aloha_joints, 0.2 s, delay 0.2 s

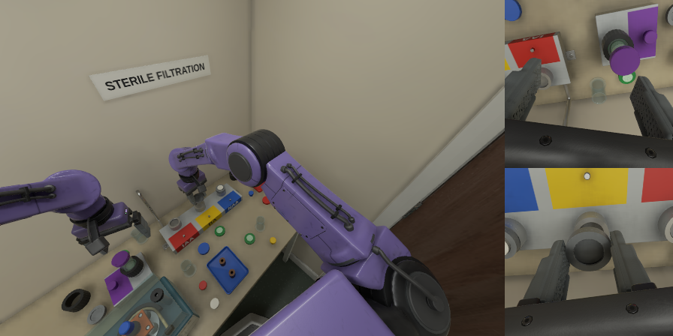R joints 116 -14 15 59 10 -67 19, 607 -56 121, 0 0 -100, -38 92 0, 44. L joints 151 14 23 109 -13 -61 46, 471 161 233, 0 0 -100, 7 100 0, 94. Torso joints 825. Base. Camera 122 -40 695, 63 -36 -69, -50 -87 0
[2.643, 0.242, 0.405, 1.901, -0.220, -1.066, 0.805, 1.00, 2.031, -0.239, 0.256, 1.033, 0.172, -1.166, 0.332, 0.47, 0.825, 0.000, 0.000, 0.000]

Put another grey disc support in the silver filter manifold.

[2.641, 0.243, 0.405, 1.900, -0.220, -1.066, 0.804, 1.00, 1.999, -0.234, 0.284, 0.976, 0.144, -1.199, 0.348, 0.42, 0.825, 0.000, 0.000, 0.000]
